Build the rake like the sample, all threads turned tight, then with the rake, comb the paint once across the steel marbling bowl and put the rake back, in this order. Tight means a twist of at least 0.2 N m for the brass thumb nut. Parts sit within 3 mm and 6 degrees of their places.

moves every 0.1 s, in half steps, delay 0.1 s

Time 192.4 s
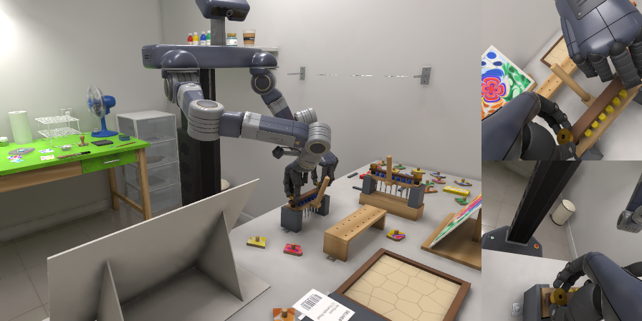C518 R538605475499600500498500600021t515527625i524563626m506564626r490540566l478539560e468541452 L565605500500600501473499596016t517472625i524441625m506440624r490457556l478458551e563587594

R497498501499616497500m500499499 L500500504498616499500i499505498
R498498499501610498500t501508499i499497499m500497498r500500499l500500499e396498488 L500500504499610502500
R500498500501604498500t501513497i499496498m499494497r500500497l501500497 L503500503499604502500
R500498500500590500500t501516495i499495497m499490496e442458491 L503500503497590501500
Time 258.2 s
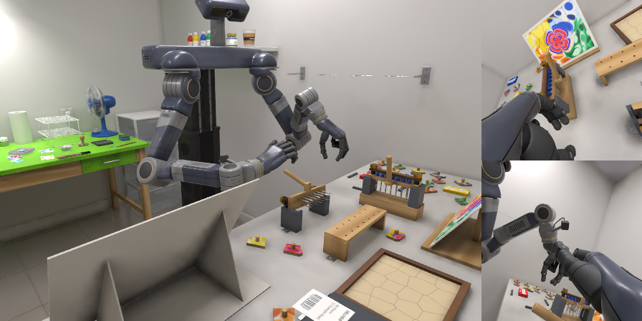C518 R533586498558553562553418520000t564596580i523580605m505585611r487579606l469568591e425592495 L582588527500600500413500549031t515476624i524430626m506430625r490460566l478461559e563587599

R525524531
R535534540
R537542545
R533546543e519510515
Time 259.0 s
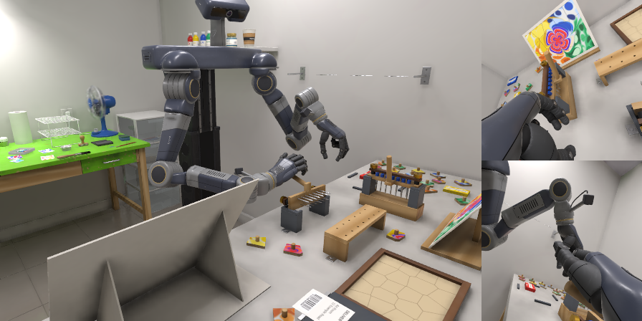C518 R545603513558553562553418520000t564595580i523580605m505584611r487579606l468568591e433596502 L582588527500600500413500549031t515476624i524430626m506430625r490460566l478461559e563587599

R505520513
R504514511
R502510505
hold
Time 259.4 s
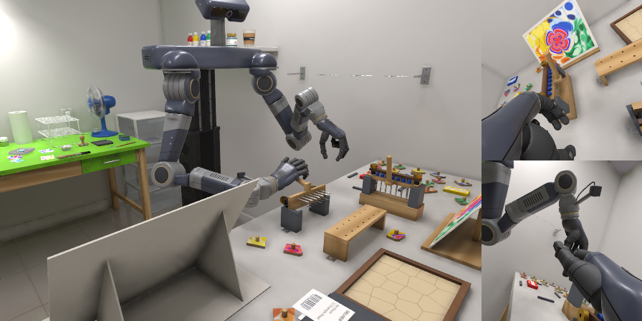C518 R546607515558553562553418520000t564595580i523580605m505584611r487579606l468568591e434596504 L582588527500600500413500549031t515476624i524430626m506430625r490460566l478461559e563587599

hold
hold
Ri500487493m500485492r501486492l501489493
hold
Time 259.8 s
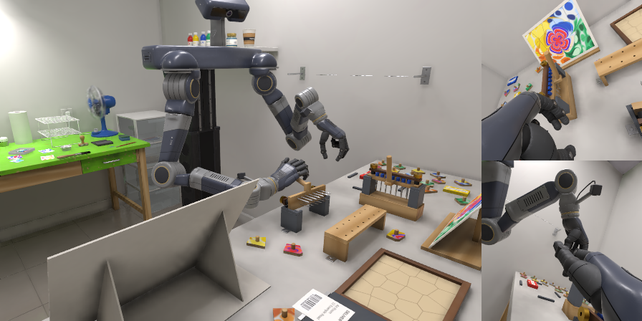C518 R546607515558553562553418520000t564595580i523577604m505581609r487575604l469566589e434596504 L582588527500600500413500549031t515476624i524430626m506430625r490460566l478461559e563587599

Ri499488492m500486492r501487492l502490493
Ri499490491m500489490r500489490l501492492
Ri500491490m500490490r500491490l501493491
Ri500492490m500491489r500492489l501494491
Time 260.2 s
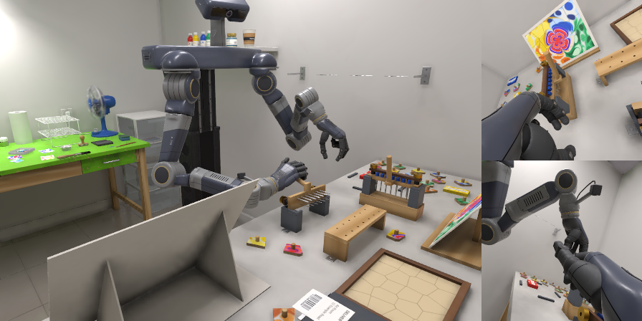C518 R546607515558553562553418520000t564595580i522561591m505562596r487558590l470552578e434596504 L582588527500600500413500549031t515476624i524430626m506430625r490460566l478461559e563587599

Ri500494490m500493489r500494489l500496491
Ri500494490m500494489r501494489l500496491
Ri500494489m500493488r500494489l500496491
Ri500494489m500493488r500494488l500496491
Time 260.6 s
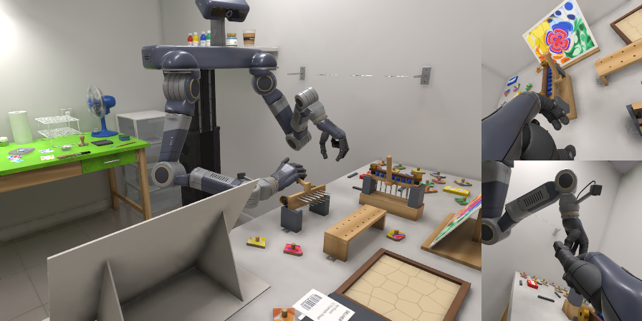C518 R546607515558553562553418520000t564595580i522552576m505552580r488549575l471546565e434596504 L582588527500600500413500549031t515476624i524430626m506430625r490460566l478461559e563587599

Ri500495489m500494488r500495488l500498493
Rt499500500i500501500m501500500r500500501l500500501
R497498501t498501500i500501500m500501500r500501500l500501500
Rt496502499i500500499m500500499r500500499
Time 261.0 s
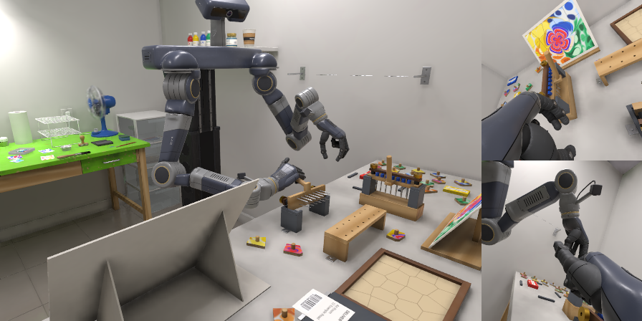C518 R546607515558553562553418520000t564596580i522550572m505550575r488547571l471545563e434597504 L582588527500600500413500549031t515476624i524430626m506430625r490460566l478461559e563587599

Rt495503499i500500499m500500498r500500499l500500499
Rt495503499i500500498m500500498r500500499
Rt495502499i500500498m500500498r500500499
Rm500500497r500500497l500500499
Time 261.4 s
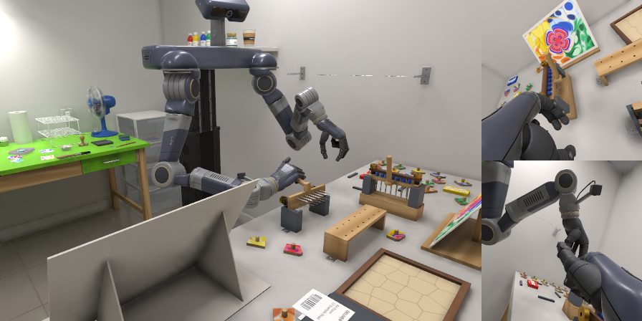C518 R546607515558553562553418520000t557599578i522550569m505550571r488547567l471545562e434597504 L582588527500600500413500549031t515476624i524430626m506430625r490460566l478461559e563587599

Ri500500498
Rt498501500m500500498
Ri500500499r500500499
Ri500500499m500500498r500500499
Rm500500499
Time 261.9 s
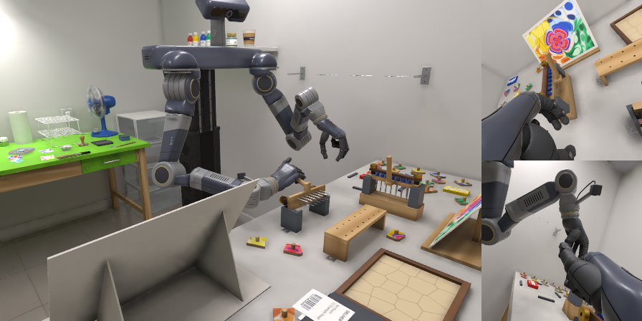C518 R546607515558553562553418520000t555600578i522550567m505550569r488547565l471545562e434597504 L582588527500600500413500549031t515476624i524430626m506430625r490460566l478461559e563587599

hold
Ri500500498m500500498r500500498
hold
hold
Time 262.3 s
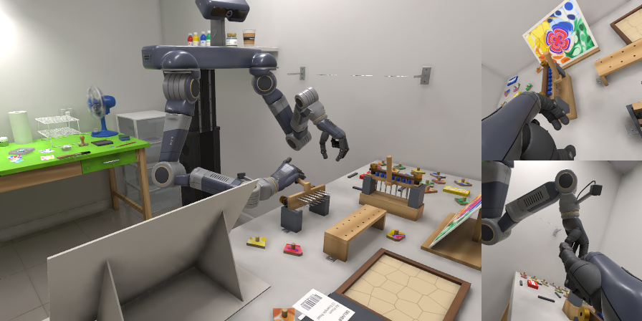C518 R546607515558553562553418520000t555600578i522550566m505550567r488546564l471545562e434597504 L582588527500600500413500549031t515476624i524430626m506430625r490460566l478461559e563587599

Ri500500498m500500498r500500498
Rt503499500
Rt506497501m500500498l500500499
R496498498t508496501i500500498m500500498
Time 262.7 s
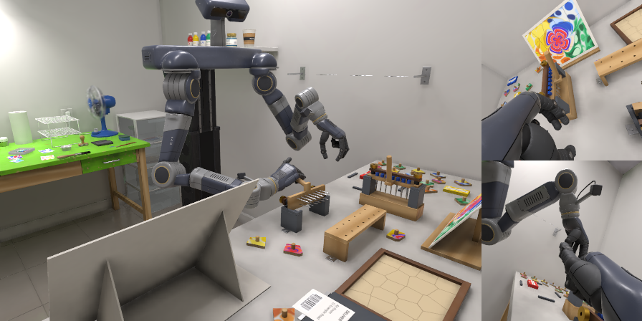C518 R546607515558553562553418520000t557599579i522550565m505549565r488546563l471545562e434597504 L582588527500600500413500549031t515476624i524430626m506430625r490460566l478461559e563587599

Rr500500498
Rt499500500m500500498
Rt495502499i500500499m500500499r500500499
Rt494503499
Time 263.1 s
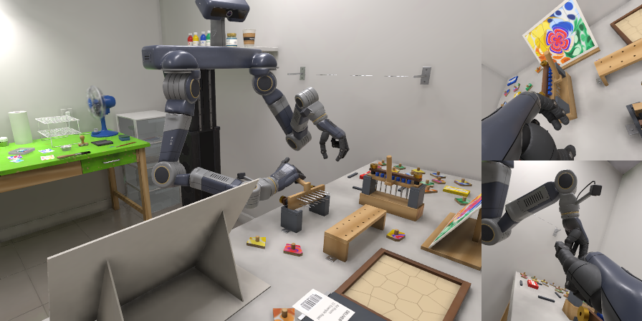C518 R546606515558553562553418520000t561597579i522549564m505549564r488546562l471544561e434596504 L582588527500600500413500549031t515476624i524430626m506430625r490460566l478461559e563587599

R498492499t495502499
R498484499
R497478501
R497474503t499501500i501500498m500500497r500500498l500500499
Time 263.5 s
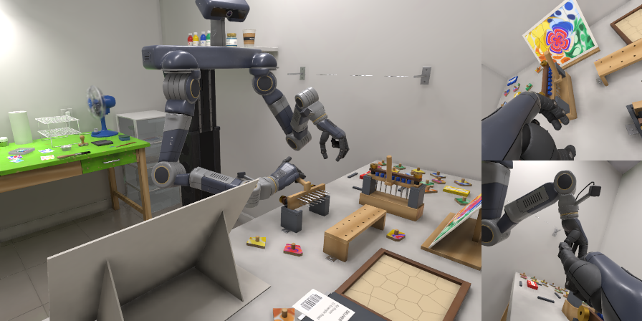C518 R546604515558552563553418519000t555599578i522549564m505549564r488545562l471544561e434596504 L582588527500600500413500549031t515476624i524430626m506430625r490460566l478461559e563587599

R497460501e493494486
R498444499e491492476
R500438500501500503500i500500498m500501497r500501498l500500499e494492473
R503436497506502505500e498490471 L497500501
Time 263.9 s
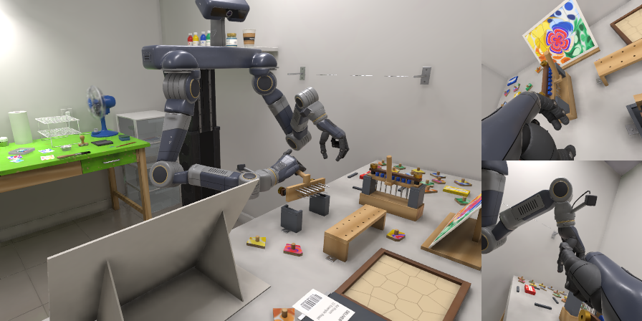C518 R546595514558552563554418519000t555600578i523549563m505548563r488545561l471544561e433595500 L582588527500600500413500549031t515476624i524430626m506430625r490460566l478461559e563587599

R509446491515504511500t501499500i500500498r500500498
R514460484521504516500t504498501i500500498m500501497l500500499
R517472481527504519500t505498501r500500498
R518482480529506519500i500500498
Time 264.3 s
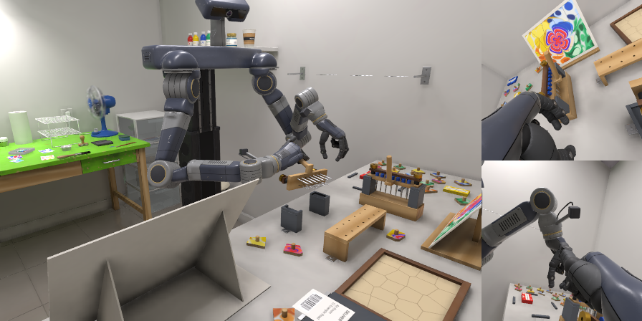C518 R549585512554549568562422507000t557599579i523548562m505548562r488544560l471543560e434593493 L582588527500600500413500549031t515476624i524430626m506430625r490460566l478461559e563587599

R518486480529506519500t500500499i500501497m500501497r500501498l500500499
R517486481529506519500t499501500e508490473
R517488481529506519500i500501497r500501498e507488470
R517488481529506519500t498501500m500501497l500500499e508488473
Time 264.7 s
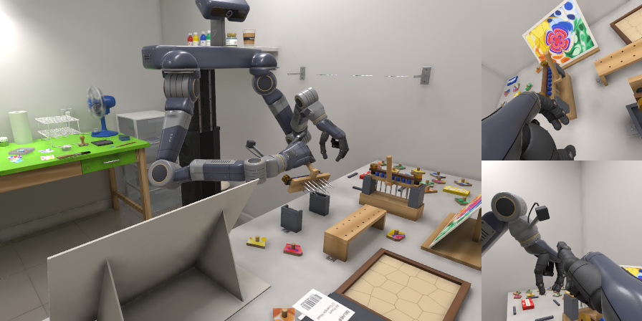C518 R553582508550540577573433487000t559598579i523547561m505547561r488544559l471543559e436591488 L582588527500600500413500549031t515476624i524430626m506430625r490460566l478461559e563587599

R517486481529506519500t499500500i500501497
R517488481528506521500t502499500r499501498
R517488481528506521500t505497501i500501497m500501497l500500499
R517488481528504521500t505497501
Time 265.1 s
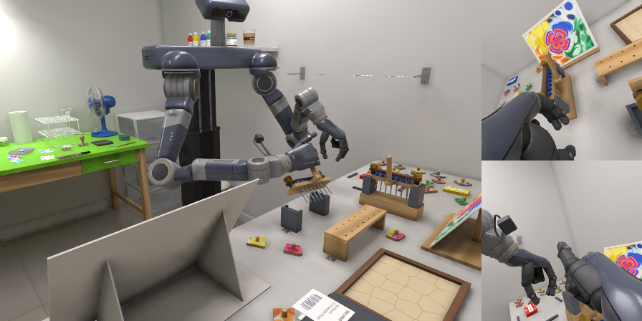C518 R558579503547528583583453469000t561597579i523547560m505547561r488543558l471543559e438588483 L582588527500600500413500549031t515476624i524430626m506430625r490460566l478461559e563587599

R517488481529504519500i500501497r500501498e508480468
R517488481529506519500t499501500m500501497l500500499
R516488483528506521500t495503499
R516486483528506521500t494503499i500501497r500501498
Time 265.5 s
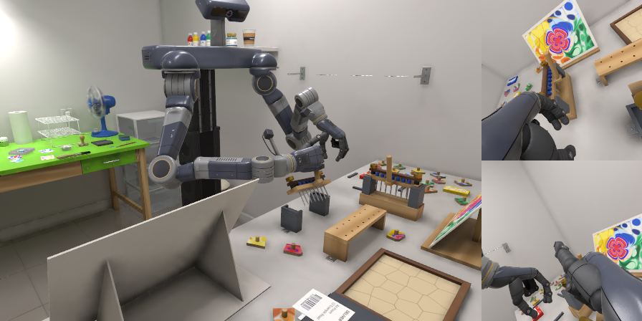C518 R562576499547517587587472459000t563596580i522546560m505546560r488543558l471542558e439585477 L582588527500600500413500549031t515476624i524430626m506430625r490460566l478461559e563587599

R516486483528506521500t496502499m500501497l500500499
R516488483528506521500t499500500
R516488483530506522500t503498501r500501498e509470465
R516488483530504522500t506497501l500500499e512466464
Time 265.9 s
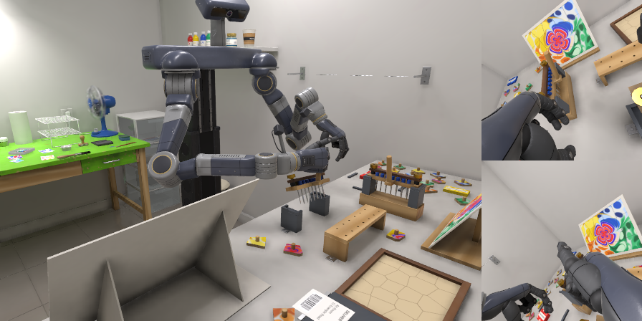C518 R566573495549504587587499451000t559598579i522545559m505545560r488543557l471542557e441579471 L582588527500600500413500549031t515476624i524430626m506430625r490460566l478461559e563587599

R516488483528504521500e512466464
R516490485527506519500m500502497r500501498e512466468
R512490488521504516500l500500499e510470474
R507492490514502513500e507476479
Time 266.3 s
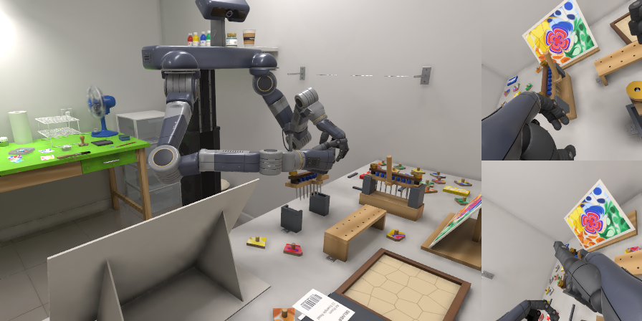C518 R570571491551493585584521451000t564595580i522545559m505545560r488542556l471542557e443573465 L582588527500600500413500549031t515476624i524430626m506430625r490460566l478461559e563587599

R504494495507502508500r500501498e504484486
Rl500500499
hold
Rr500501498
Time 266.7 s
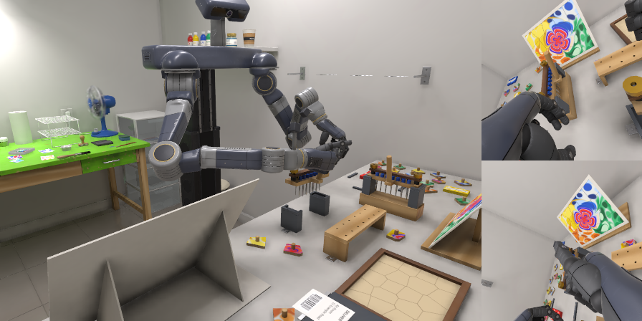C518 R571570491552492585583525451000t564595580i522545559m505545559r488542556l471541556e444572463 L582588527500600500413500549031t515476624i524430626m506430625r490460566l478461559e563587599

Rl500500499
hold
R497498503502500501500r500501498
Rl500500499
R498498504499500502500
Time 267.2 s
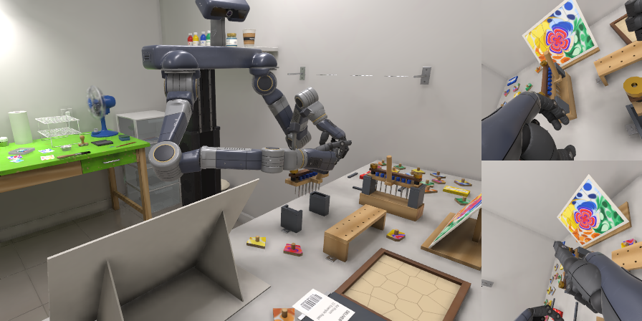C518 R571570491553491585583525451000t564595580i522545559m505545559r488541555l471541556e444572464 L582588527500600500413500549031t515476624i524430626m506430625r490460566l478461559e563587599

Ri501501497r500501498e503492493
Rl500500499
Rm500502497r500501498
Rr500501498
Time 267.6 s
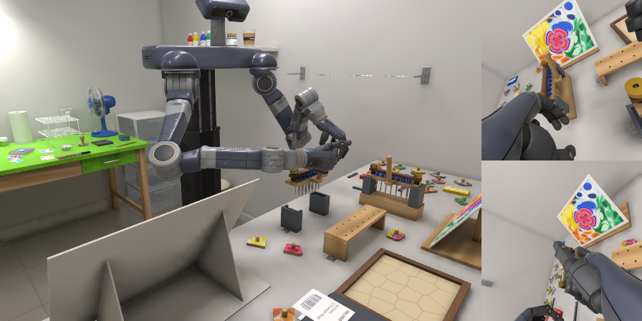C518 R571570491553492585583525451000t564595580i523545558m505545559r488541554l471541555e444572463 L582588527500600500413500549031t515476624i524430626m506430625r490460566l478461559e563587599

Rl500500499
Rm500502497r500501498
R497502501i500502497
R498518499502500501500r500501498l500500499e504514511
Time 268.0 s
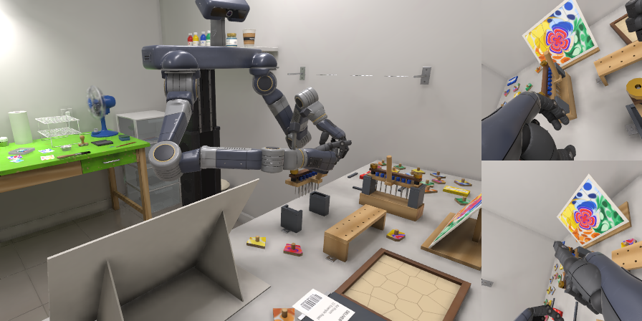C518 R571571491552492585583525451000t565595580i523544558m505544559r488541554l471540555e444572463 L582588527500600500413500549031t515476624i524430626m506430625r490460566l478461559e563587599

R498536499504500500500m500502497e505528524
R499544502502500496500r500501498e506534531
R495544506495498496500l500500499e503532532
R491534511487498494500m500502497r500501498e500526529
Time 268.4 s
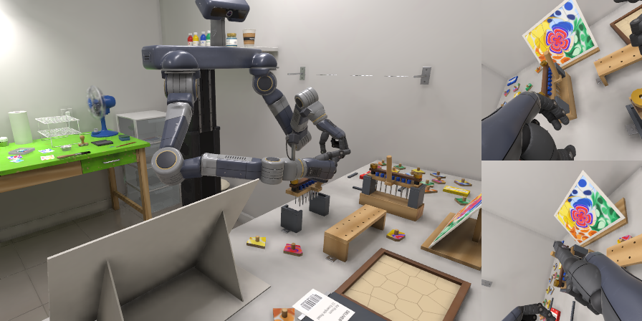C518 R570580491552490585584523452000t565595580i523544558m505544558r488540553l471540554e444579470 L582588527500600500413500549031t515476624i524430626m506430625r490460566l478461559e563587599

R489524515480500491500e496520523
R492516514480500491500r499502498e495514515
R492510512485500493500m500502497l500500499e498508510
R495504506r500502498e498502504
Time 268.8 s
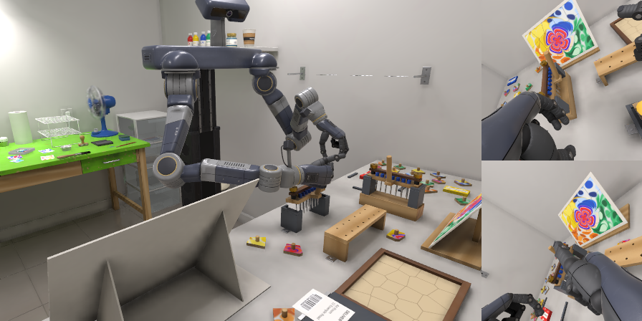C518 R569584494551497586586511449000t565595580i523544558m505544558r488540552l471540554e443583475 L582588527500600500413500549031t515476624i524430626m506430625r490460566l478461559e563587599

R497500503497500501500e501498498
Rr500502498e502496495
hold
Rm500502497r500502498
R499498502497502501500
